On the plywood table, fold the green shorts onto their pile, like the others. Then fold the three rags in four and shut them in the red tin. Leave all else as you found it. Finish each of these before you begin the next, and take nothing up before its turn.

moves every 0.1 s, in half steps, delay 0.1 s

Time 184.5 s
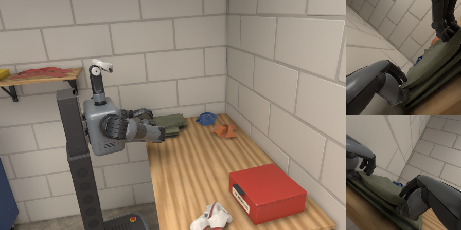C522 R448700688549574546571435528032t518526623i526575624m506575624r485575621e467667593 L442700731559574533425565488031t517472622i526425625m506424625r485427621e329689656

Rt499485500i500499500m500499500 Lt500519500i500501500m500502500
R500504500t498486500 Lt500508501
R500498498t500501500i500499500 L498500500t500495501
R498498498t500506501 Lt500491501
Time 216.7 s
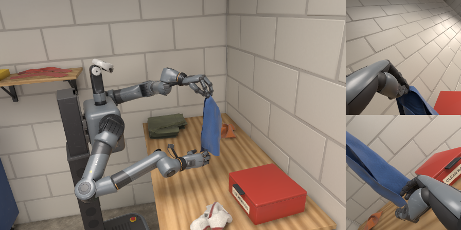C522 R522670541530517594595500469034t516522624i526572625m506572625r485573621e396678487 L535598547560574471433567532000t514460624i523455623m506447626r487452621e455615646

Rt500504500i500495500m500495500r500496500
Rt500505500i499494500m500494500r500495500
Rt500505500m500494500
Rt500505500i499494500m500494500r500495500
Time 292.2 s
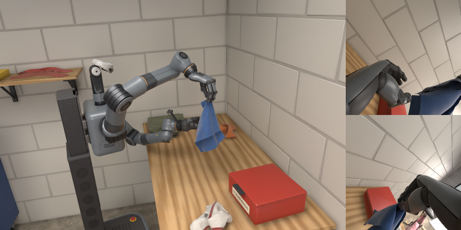C522 R536600537519597485576475440000t514540624i524550625m506553626r487548621e441581499 L529645566542484411410500457027t517475623i526431624m506431624r485431621e425693646

L517496476506506503500t500493499i500503500m500502500e544464530
L517494476506508503500t501486496i499508498m500505499e542462527
L515496476506508503500t500499500i500501500m500501500e537464517
L515494476506506503500t500506501e531468508
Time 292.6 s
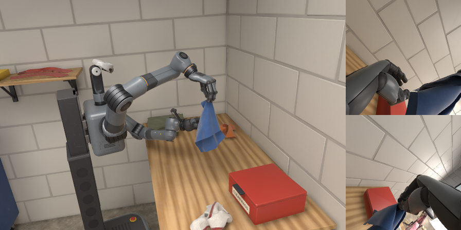C522 R536600537519597485576475440000t514540624i524550625m506553626r487548621e440581499 L532644560538489408407500462013t518465621i525437623m506434624r486432621e434686651

L515496476506506503500i500495501e529468504
L513494474506508501500
L513492476508508501500
L513490476508508503500
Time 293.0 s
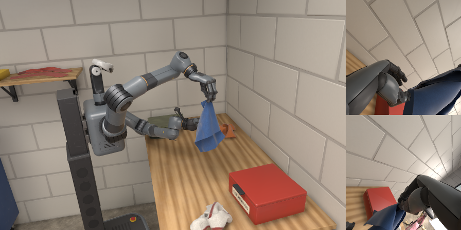C522 R536600537519597485576476440000t514540624i524550625m506553626r487548621e441581499 L535643555533494406406500467025t517474623i525432624m506432624r486432621e440679651

L511490476506506503500
L511492476506506503500
L511490474506506501500e526460501
L511490474e526460499
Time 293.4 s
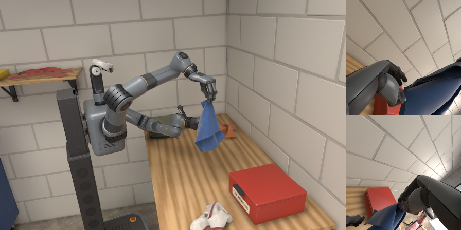C522 R536600537519597485576475440000t514540624i524550625m506553626r487548621e441581499 L538641550528500404404500472026t517474623i525432624m506432624r486432621e445671651

L509490477e519468493
L506492485
hold
hold
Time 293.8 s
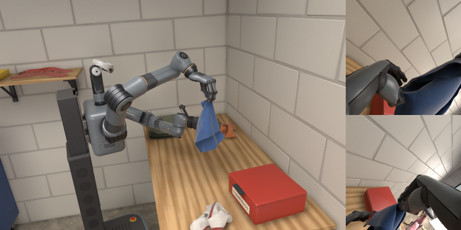C522 R536600537519597485576476440000t514540624i524550625m506553626r487548621e440581499 L539640546528500404404500472026t517474623i525432624m506432624r486432621e448667650

hold
hold
hold
hold
hold
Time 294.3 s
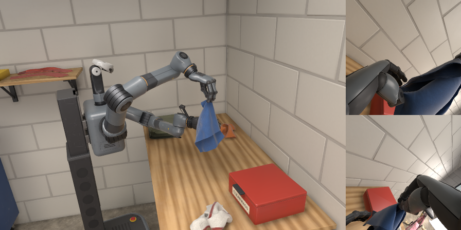C522 R536600537519597485576476440000t514540624i524550625m506553626r487548621e441581499 L539640546528500404404500472026t517474623i525432624m506432624r486432621e448667650

hold
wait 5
Lt500496500i500503500m500503500r500505500
Lt500495500i500504500m500504500r501506500
Li500504500m500504500r501506500
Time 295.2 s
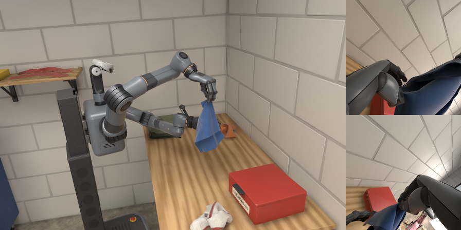C522 R536600537519597485576476440000t514540624i524550625m506553626r487548621e441581499 L539640546528500404404500472023t517473623i525433625m506434624r486434621e448667650

Lt500497500i500504500m500504500r501506500
Lt500497500i500504500m500504500r501506500
Lt500497500i500504500m500504500r501506499
Lt500497500i500505500m500504500r501506499
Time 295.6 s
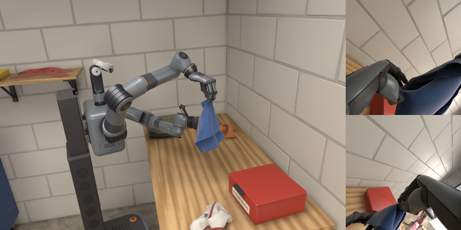C522 R536600537519597485576476440000t514540624i524550625m506553626r487548621e441581499 L539640546528500404404500472013t517468623i525438625m506439624r486442621e448667650

Lt500497500i500505500m500504500r501506500
Lt500497500i500505500m500504500
Lt500497500i500505500m500505500r500505500
Lt500496500i500505500m500505500r500505500
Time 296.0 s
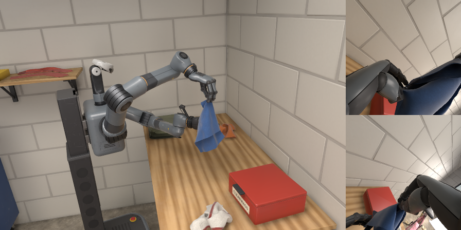C522 R536600537519597485576476440000t514540624i524550625m506553626r487548621e440581499 L539640546528500404404500472004t517465623i524444625m506444624r487448621e448667650

Li499505500m500505500
Lt500496500i499506499m500505500
Lt500495500i499507499m500506500
Lt500496499i500504499m500502499
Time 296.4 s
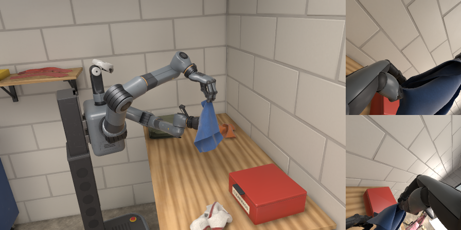C522 R536600537519597485576476440000t514540624i524550625m506553626r487548621e441581499 L539640546528500404404500472000t517464624i524447625m506448626r487452621e448667650

Lt502479492i499513495m500507496
Lt504464483i498522490m500512493
Lt506456476i498526487m500515492
hold
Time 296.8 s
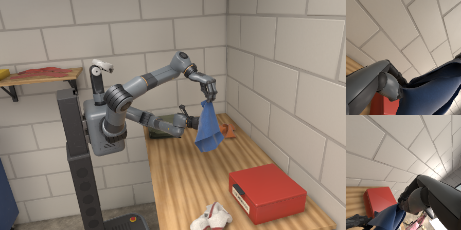C522 R536600537519597485576476440000t514540624i524550625m506553626r487548621e441581499 L539640546528500404404500472000t517464624i524450625m506449625r487453621e448667650

hold
hold
hold
hold
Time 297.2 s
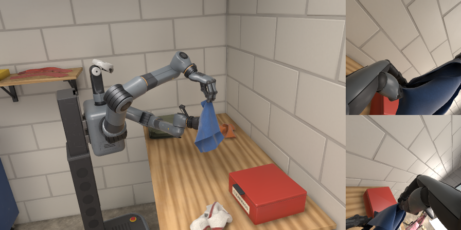C522 R536600537519597485576476440000t514540624i524550625m506553626r487548621e441581499 L539640546528500404404500472000t517464624i524449625m506449625r487453621e448667650

hold
hold
hold
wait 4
R499502494504492499500 L497492510512504500500e512470529
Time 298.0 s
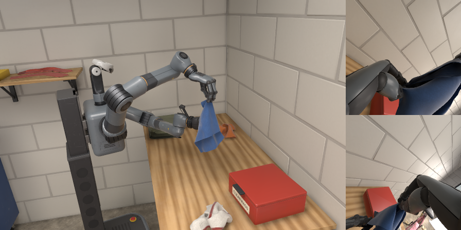C522 R536600537519597485576476440000t514540624i524550625m506553626r487548621e441581499 L539640546528500404404500472000t517464624i524449625m506449625r487453621e448667650

R501506490508482497500 L495486521526506501500e522438556
R500510486510478497500 L493482523532508500500
R500510486510478497500 L493484521532510498500
R502510488508478497500 L495484523532508498500
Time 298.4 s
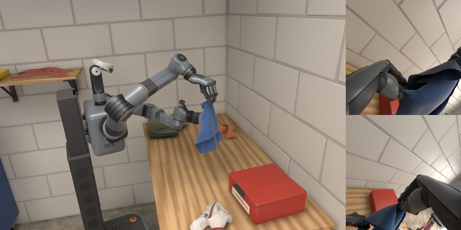C522 R536602535523597494584477451000t514540624i524550625m506553626r487548621e443593488 L538637551523519405403506478000t517464624i524449625m506449625r487453621e452651662

R503510490508478499500 L495484523532508500500
R503510492508478499500 L495484523532508500500
R503512490508480499500 L495484523532508500500
R502512486510480499500 L495484523532508500500e488376514
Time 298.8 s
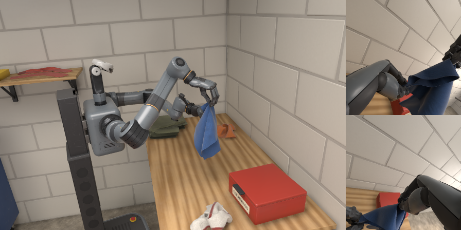C522 R537604533525597504591479464000t514540624i524550625m506553626r487548621e458618482 L537634556518541411402512485000t517464624i524449625m506449626r487453621e453628669

R498510486510480497500 L493482523532508498500
R498508486508480497500 L494478519530508496500
R500510488508480499500 L494474513529508492500
R504514487510480501500 L495470511529506488500
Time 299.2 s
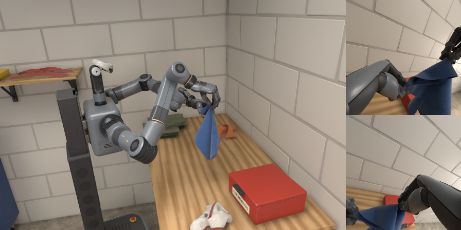C522 R537606531525596515595479477000t513540624i524550625m506553626r487548621e462633483 L536630561515559421402518494000t517463624i524449625m506449626r487453621e449606668

R504518487510480503500 L495468509528504486500
R502518488512480502500 L495468505528506486500
R501516490512480502500 L494468503528506484500
R503518490511480505500 L495466505528504484500e467434468
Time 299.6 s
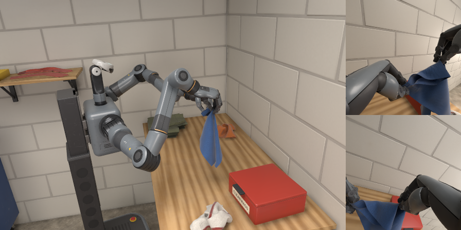C522 R538610529520594527598482490000t513540624i524550625m506553626r487548621e463643484 L535623562520572434404529503000t516463624i524449625m506449626r487453621e443591664

R503518490511480505500 L495468507528504484500e465436464
R503518490512480502500 L495466507528506484500
R503518490512480502500 L495468505526506484500
R505518489511480505500 L495468505526506484500
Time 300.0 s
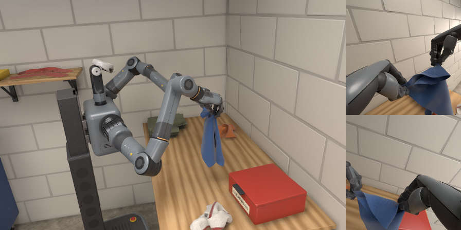C522 R538614527513592538599485503000t513540624i524549625m506553626r487548621e464650486 L534616564527581448409539513000t516463624i524449625m506448626r487453621e436579657

R505518489510480503500 L495472505526504486500
R501510494506488501500 L496482503517502492500
hold
hold
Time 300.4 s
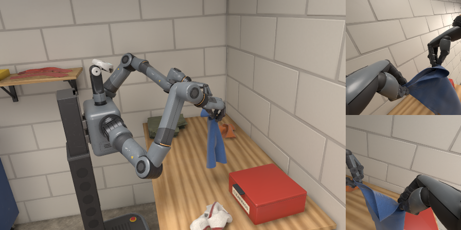C522 R538616525508590543598486512000t513540623i524549625m506553626r487548621e464653487 L534612565531585458412543520000t516463624i524449625m506448626r487453621e431574652

hold
hold
hold
R500500500
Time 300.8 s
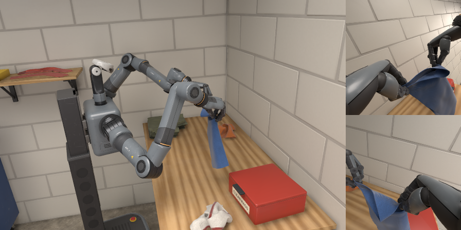C522 R538616526508590543598486512000t513540624i524549625m506553626r487548621e464653487 L534613565531585458412542520000t516463624i524449625m506448626r487453621e431574652

hold
hold
hold
hold
